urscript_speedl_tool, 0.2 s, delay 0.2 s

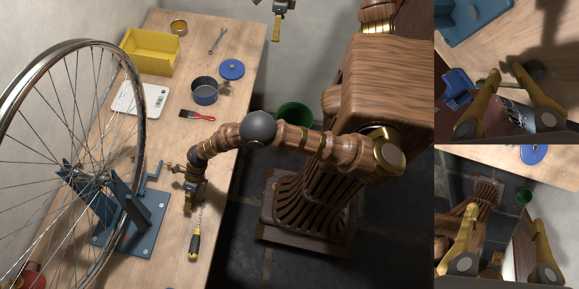R 191 773 896, 3 100 0, 23 0 97, 100. L -124 1094 364, -19 82 -54, 29 57 77, 23. Camera 1998, -2 87 49, 100 3 0

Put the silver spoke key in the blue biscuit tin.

speedl(in_tool([0.000, 0.000, 0.000, 0.00, 0.00, 0.00]), a=5) # right
rq_move(0) # right
speedl(in_tool([0.016, 0.082, -0.058, -0.01, 0.26, 0.36]), a=5) # left
rq_move(194) # left
